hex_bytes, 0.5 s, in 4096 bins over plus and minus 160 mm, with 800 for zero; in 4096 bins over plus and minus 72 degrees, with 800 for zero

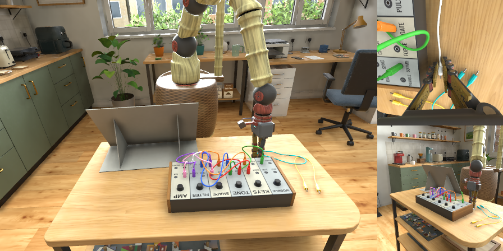R 268 556 707, 1 99 -11, -11 11 99, 11. Base. Camera 576, -2 48 88, 100 4 0

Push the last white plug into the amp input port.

7F87CB69F8018047FEF1B800800800
